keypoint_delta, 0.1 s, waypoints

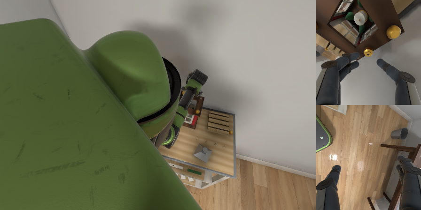R 404 887 -250, 43 90 2, 90 -43 3, 126, tips 0 -75 146, 12 74 147, -12 74 147. L 255 755 652, 32 94 13, -41 2 91, 40, tips 0 28 145, 12 -28 146, -12 -29 146. Base. Head 68 55. Camera 998, 0 82 58, 100 0 0

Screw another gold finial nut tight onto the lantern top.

R500500500i500500500m500500500 L481516510552486483516488482t500501501i500500501m500502500 B500500500 E499500
